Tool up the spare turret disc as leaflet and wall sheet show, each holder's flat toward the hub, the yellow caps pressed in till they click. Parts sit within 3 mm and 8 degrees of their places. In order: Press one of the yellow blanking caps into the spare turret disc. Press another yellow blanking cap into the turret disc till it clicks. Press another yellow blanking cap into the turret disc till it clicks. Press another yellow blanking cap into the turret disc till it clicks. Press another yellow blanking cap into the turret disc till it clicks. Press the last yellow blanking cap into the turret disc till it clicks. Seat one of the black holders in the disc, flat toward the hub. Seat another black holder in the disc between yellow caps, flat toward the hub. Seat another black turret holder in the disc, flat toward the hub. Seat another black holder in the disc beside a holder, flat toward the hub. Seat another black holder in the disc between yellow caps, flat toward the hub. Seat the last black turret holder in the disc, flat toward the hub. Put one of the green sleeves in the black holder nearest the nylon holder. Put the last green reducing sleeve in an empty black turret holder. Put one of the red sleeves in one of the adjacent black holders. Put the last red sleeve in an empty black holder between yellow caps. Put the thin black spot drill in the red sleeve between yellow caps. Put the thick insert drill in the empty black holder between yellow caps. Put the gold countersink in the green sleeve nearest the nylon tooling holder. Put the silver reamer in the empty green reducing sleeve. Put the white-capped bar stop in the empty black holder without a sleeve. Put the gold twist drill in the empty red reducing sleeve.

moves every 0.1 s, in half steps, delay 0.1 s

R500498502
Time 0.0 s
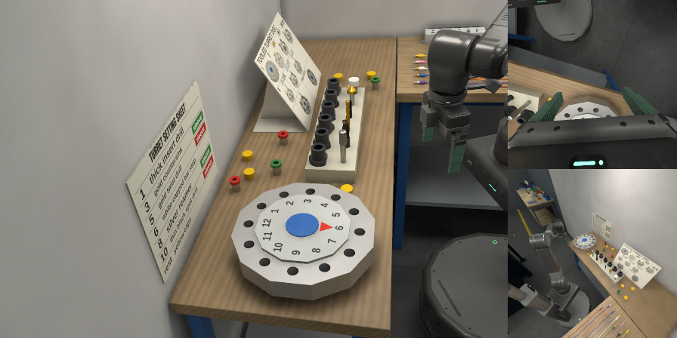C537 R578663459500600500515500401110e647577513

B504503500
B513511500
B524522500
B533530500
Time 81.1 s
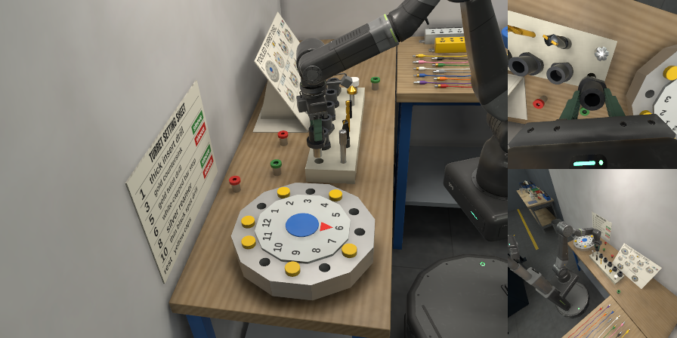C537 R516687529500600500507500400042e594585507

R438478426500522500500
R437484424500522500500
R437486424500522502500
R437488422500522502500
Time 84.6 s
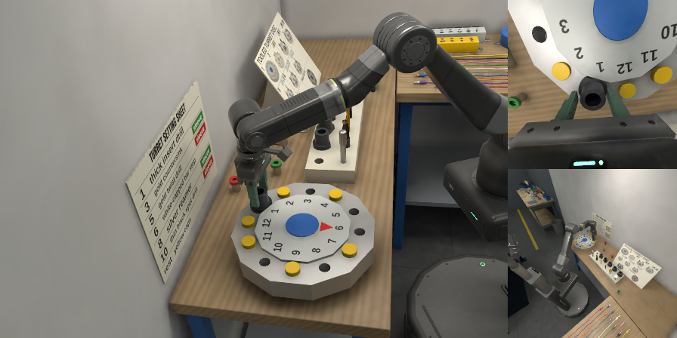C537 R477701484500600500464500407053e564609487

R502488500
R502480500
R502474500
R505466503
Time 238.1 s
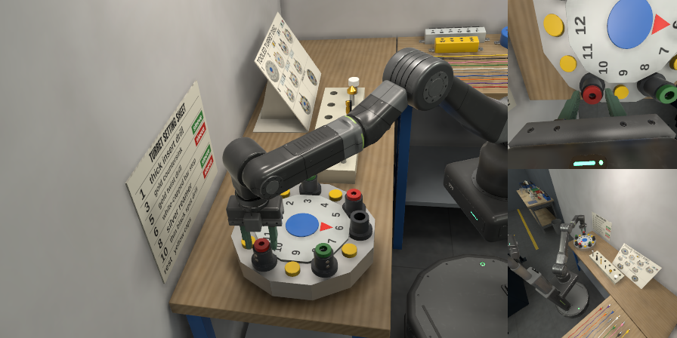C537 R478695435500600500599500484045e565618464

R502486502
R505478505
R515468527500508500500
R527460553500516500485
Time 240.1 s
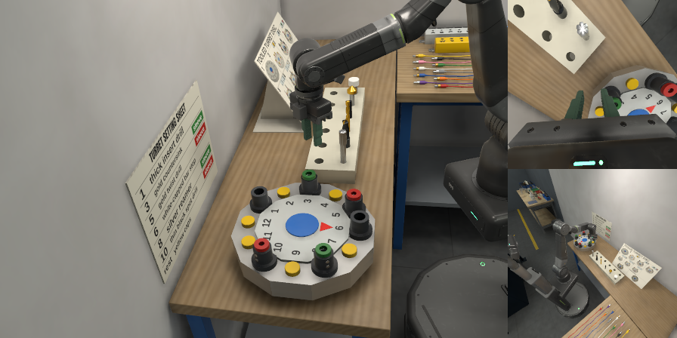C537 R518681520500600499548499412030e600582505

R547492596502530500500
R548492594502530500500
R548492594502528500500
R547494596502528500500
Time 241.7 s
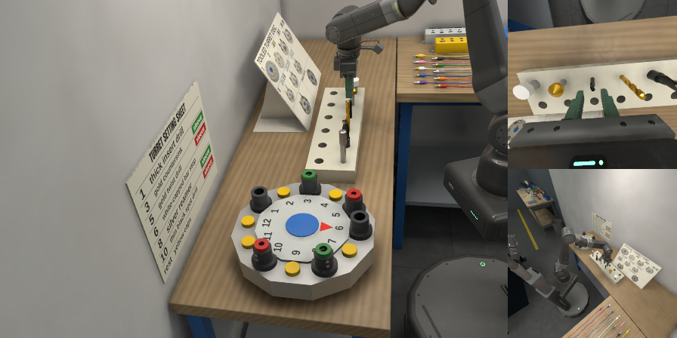C537 R550694587500600500476500403030e603584531

hold
hold
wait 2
R501500496
R501500494
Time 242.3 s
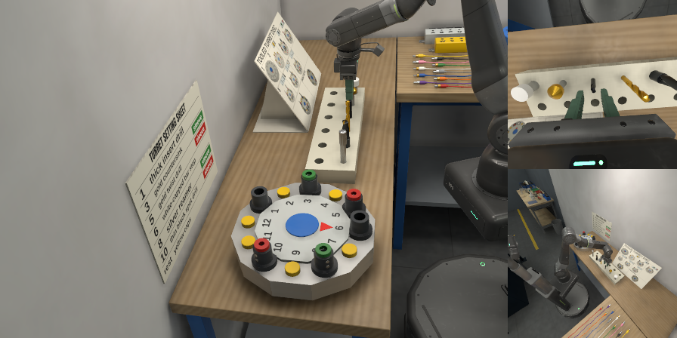C537 R550695587500600500476500403030e603584531

R501498494
hold
hold
R502520500
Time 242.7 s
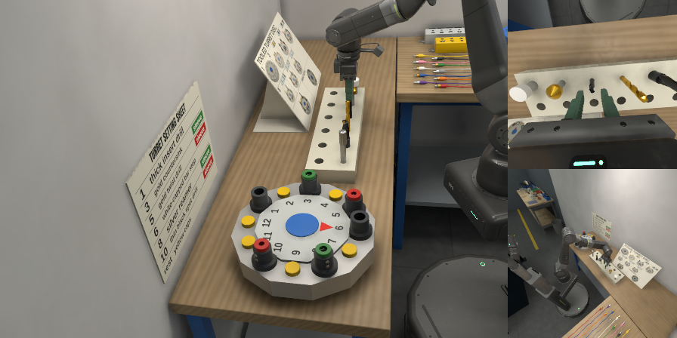C537 R550694587500600500476500403030e603584531

R502542500
R502546500
R502536498500500500470
R502520498
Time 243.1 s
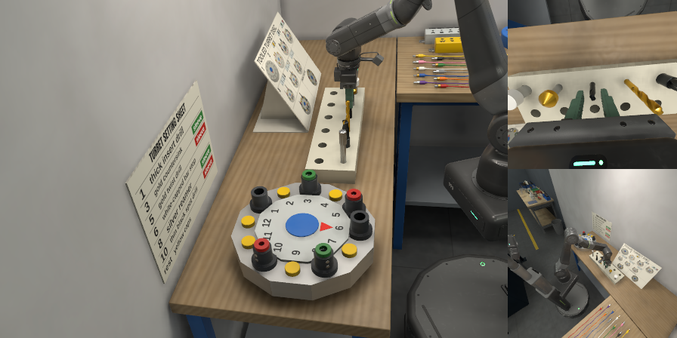C537 R550704587500600500476500403030e599587534

R503508497
hold
hold
hold
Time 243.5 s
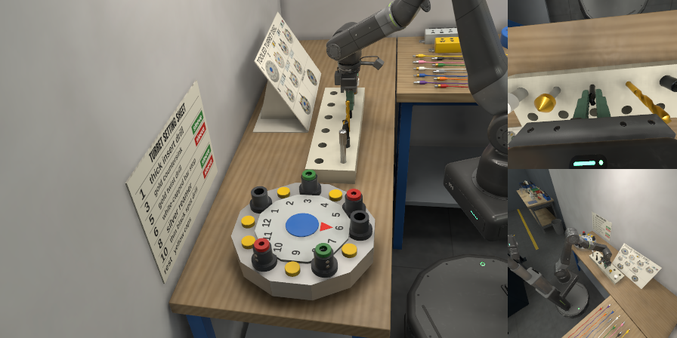C537 R550705587500600500476500403011e599587534

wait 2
R500482498
R500464498
R502446498
R502434498
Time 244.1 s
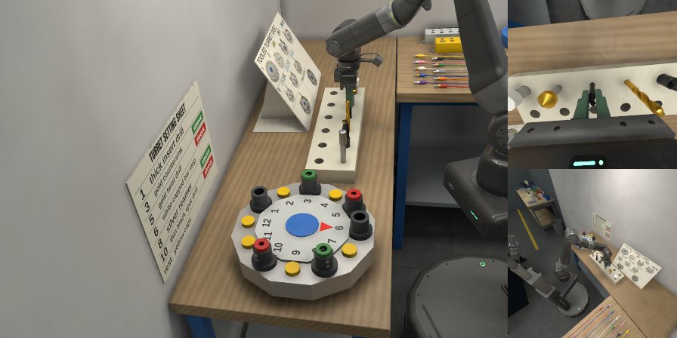C537 R550700587500600500476500403011e602585532

R498416490
R494400481498500500500
R485400462
R475412446496500501500
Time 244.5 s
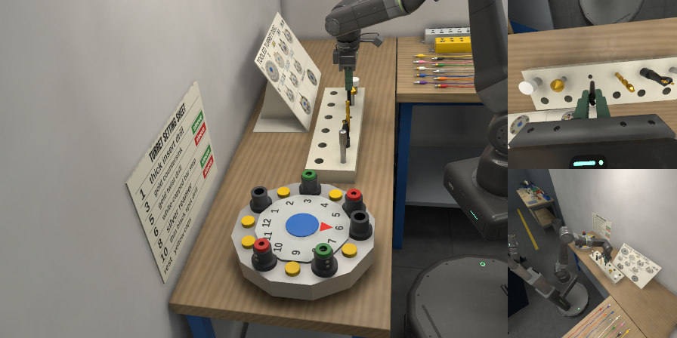C537 R548678583500600499476499403011e610581525

R467426430
R463440418496500501500
R459454409496500501500
R455464404496500501500
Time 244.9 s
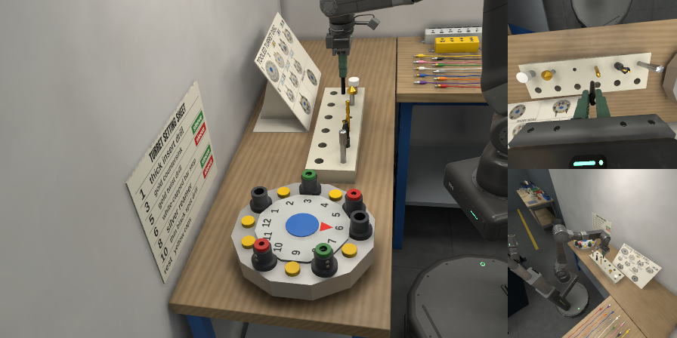C537 R541665568499600497476497403011e614578518

R455474402496500501500
R455482402494500501500
R454490400
R454494400496500501500
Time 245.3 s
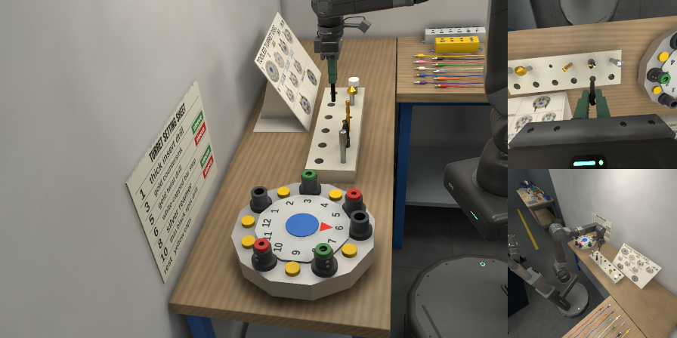C537 R530660544499600494476494403011e613578512

R454498400496500501500
R452500400494500501500
R454504400
R455506402497500503500
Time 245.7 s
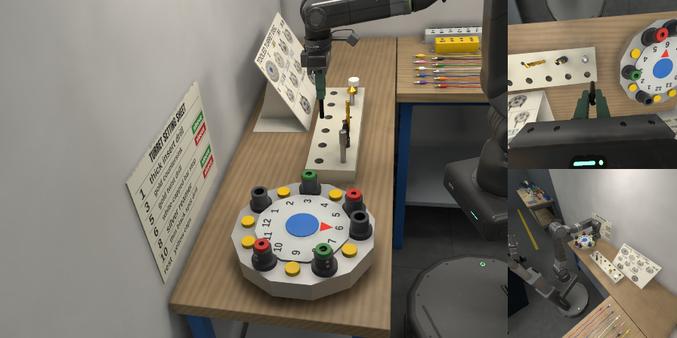C537 R520660524499600492476492403011e608579507

R455508402495500503500
R455508402
R454510400496500501500
R452510400496500501500
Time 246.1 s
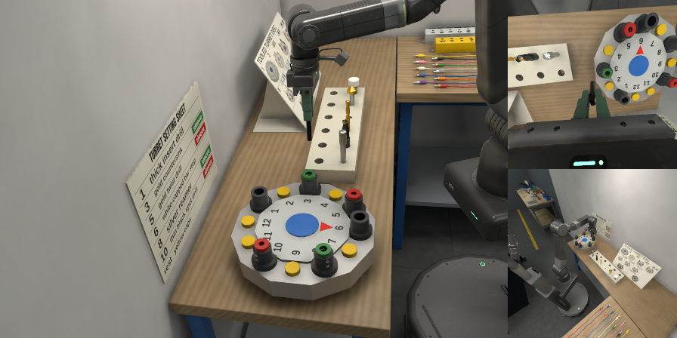C537 R510662502498599490476489403011e600582500

R453510402496500501500
R455510404494500501500
R455508404
R455508402497500503500
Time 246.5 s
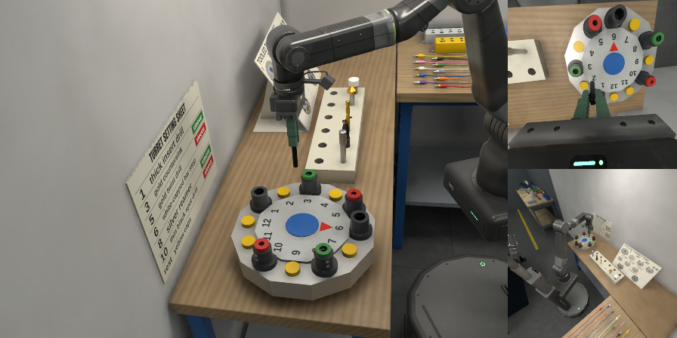C537 R499664481498599487476487404011e590588492

R455510402497500503500
R455510404494500501500
R455510404494500501500
R456512406
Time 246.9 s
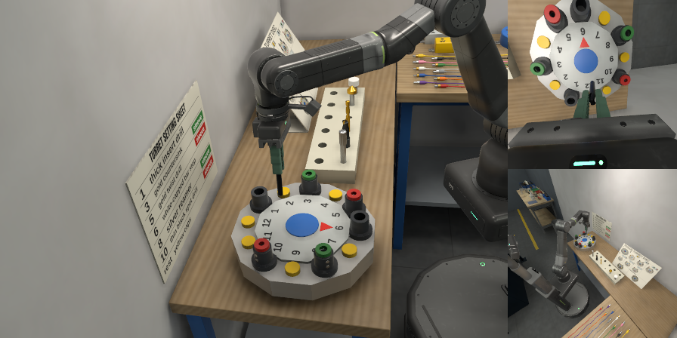C537 R489667459497599484476484404011e580596482

R459518411497500503500
R463524420
R475530444
R485532471498500500500
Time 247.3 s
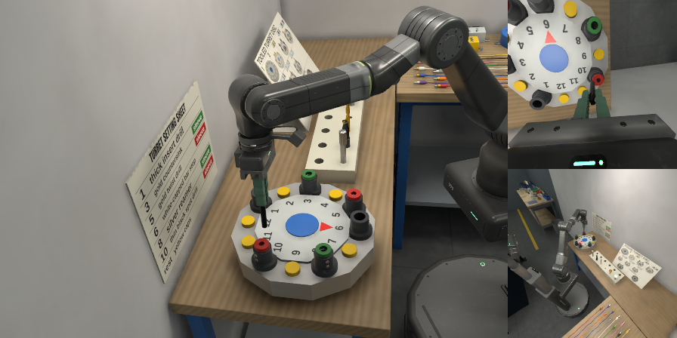C537 R480672439496598483477482404011e571607473

R495518489
hold
hold
hold
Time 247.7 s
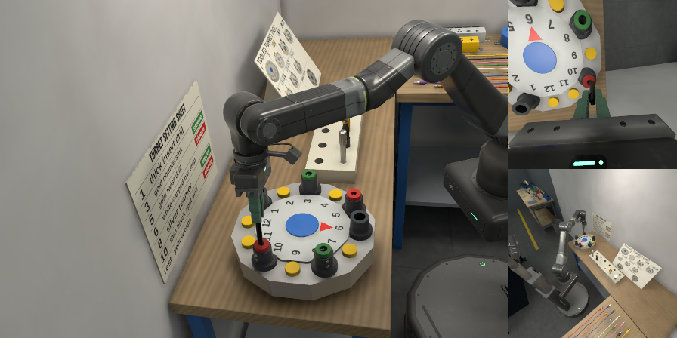C537 R479675437496598482477481405011e570608472

hold
hold
R501498504
R501498506
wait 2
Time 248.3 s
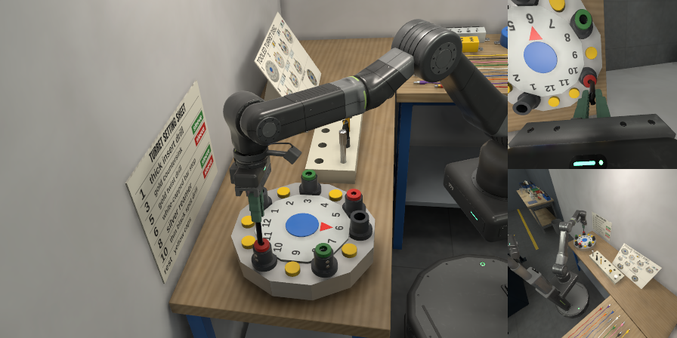C537 R478675437496598482477481405011e570608472

hold
R505506503
R505512505
R503508505498500502500
R504504507
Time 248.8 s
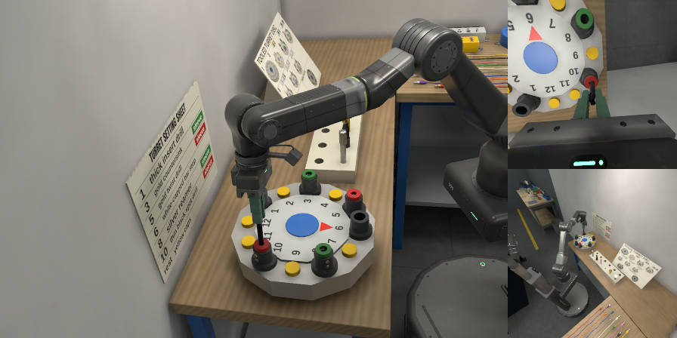C537 R479677438496598482477481405011e571607473

R504500507500500500500
R503500505
R503502503502500500500
R503502503504500499500
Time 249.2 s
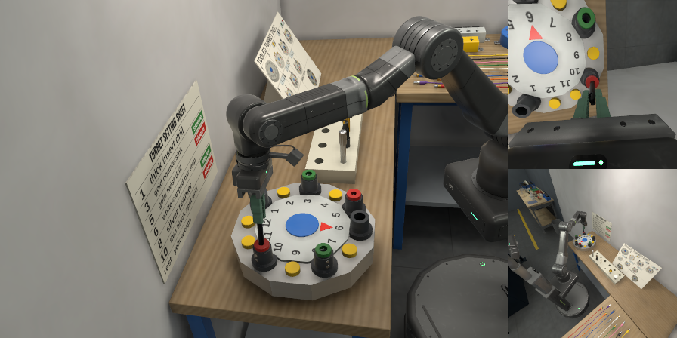C537 R479678438495598481477481405011e571607473

R502502500510500498500
R502502498514500497500
R501504494516500496500
R501502494517500494500
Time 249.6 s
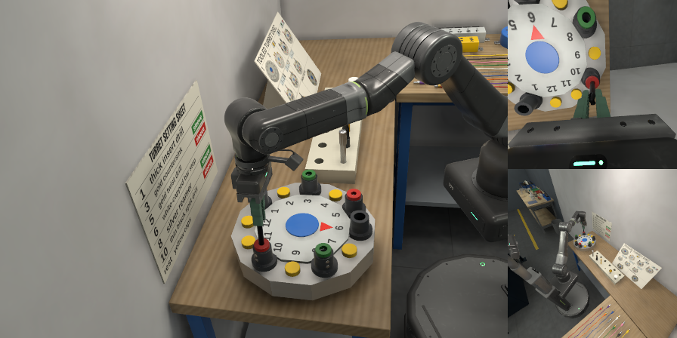C537 R479679437498600491476491403011e569610470

R500502492517500494500
R501502494514500497500
R502500498508500498500
hold
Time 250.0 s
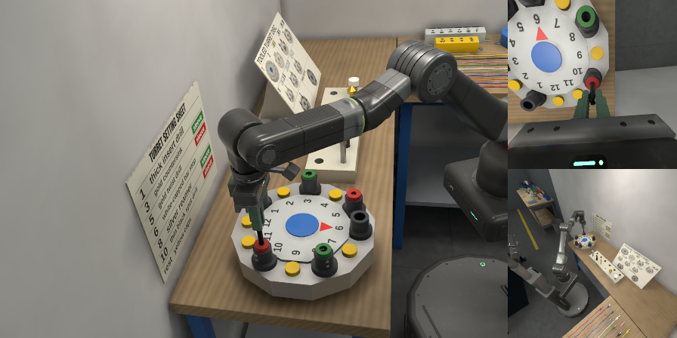C537 R478679436500600500476500403011e566616465

hold
R502512501
R502526501
R502534502
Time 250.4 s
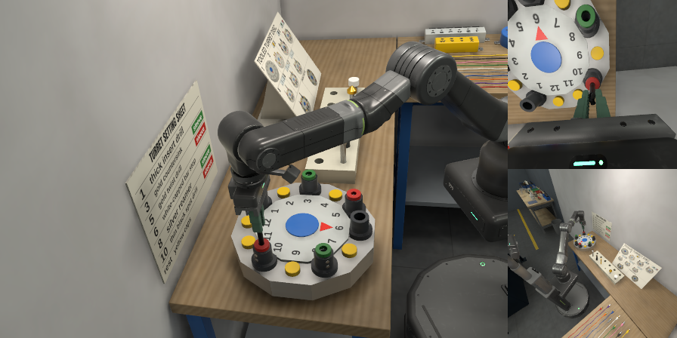C537 R478682436500600500476500403011e566616465

R502532502
R502526502
R502520502
R502510502
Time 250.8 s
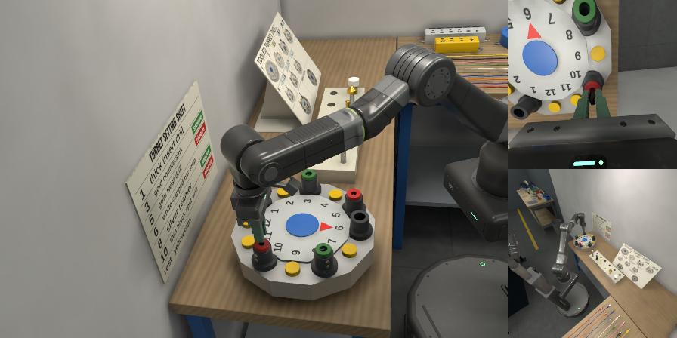C537 R478688436500600500476500403011e566617464

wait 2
R502504502500500500512
hold
R502502502
hold
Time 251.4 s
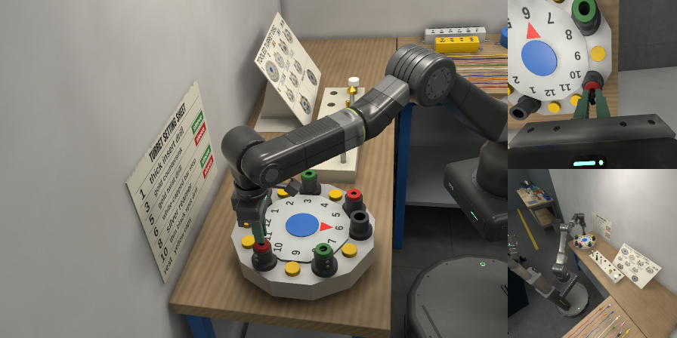C537 R478689435500600500476500403017e566617464

hold
R502492502
R502484502
R502474502
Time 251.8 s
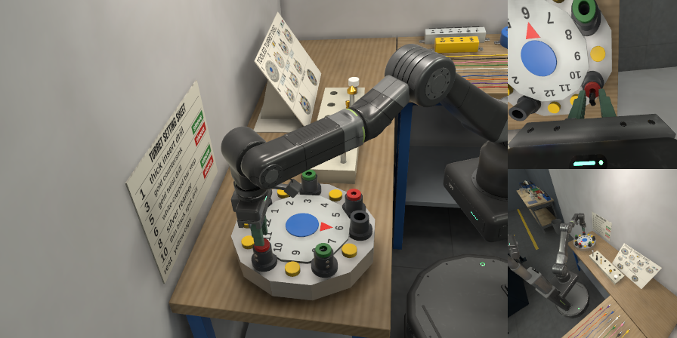C537 R478688435500600500476500403023e566617464

R500464502
R503456505
R516444527
R531434552500500500518
